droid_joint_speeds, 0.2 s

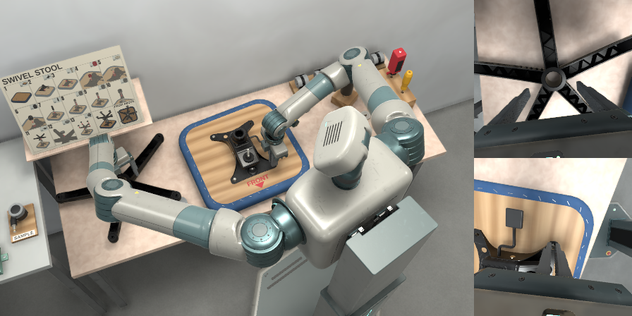R joints 68 30 -101 118 -118 81 14, 444 -91 88, 0 0 -100, -98 19 0, 9. L joints 83 38 -118 59 103 -60 19, 712 419 91, 0 0 -100, 1 -100 0, 122. Torso joints 756. Base. Camera -286 512 1784, 42 -26 -87, -58 -82 -4

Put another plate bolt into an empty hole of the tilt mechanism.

[0.01, -0.01, 0.01, 0.00, 0.01, 0.01, 0.01, 1.00, 0.00, 0.00, 0.00, 0.00, 0.00, 0.00, 0.00, 0.05, 0.000, 0.000, 0.000, 0.00]
